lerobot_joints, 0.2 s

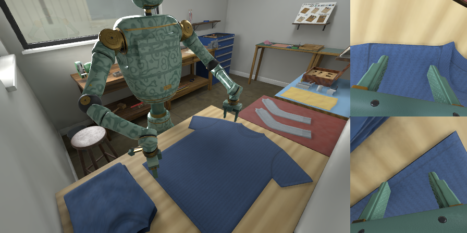R joints 34 44 -61 80 78 -82 -10, 409 -321 43, -1 1 -100, -91 42 1, 64. L joints 26 36 -43 79 71 -93 -27, 420 307 44, 0 0 -100, 99 17 0, 65. Torso joints 484. Base. Camera 872 -544 692, -64 52 -56, 65 75 -5
{"right_j1.pos": 34.2, "right_j2.pos": 44.3, "right_j3.pos": -60.5, "right_j4.pos": 80.2, "right_j5.pos": 77.9, "right_j6.pos": -82.3, "right_j7.pos": -10.0, "right_grip.pos": 58, "left_j1.pos": 26.3, "left_j2.pos": 36.1, "left_j3.pos": -43.0, "left_j4.pos": 78.8, "left_j5.pos": 71.2, "left_j6.pos": -93.4, "left_j7.pos": -26.6, "left_grip.pos": 59, "t1.pos": 483.9, "forward.pos": 0.0, "left.pos": 0.0, "turn_left.pos": 0.0}

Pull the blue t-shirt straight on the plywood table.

{"right_j1.pos": 34.4, "right_j2.pos": 43.6, "right_j3.pos": -61.1, "right_j4.pos": 78.6, "right_j5.pos": 77.5, "right_j6.pos": -81.2, "right_j7.pos": -17.8, "right_grip.pos": 58, "left_j1.pos": 26.3, "left_j2.pos": 35.7, "left_j3.pos": -43.6, "left_j4.pos": 77.7, "left_j5.pos": 70.5, "left_j6.pos": -92.0, "left_j7.pos": -30.3, "left_grip.pos": 56, "t1.pos": 483.9, "forward.pos": 0.0, "left.pos": 0.0, "turn_left.pos": 0.0}
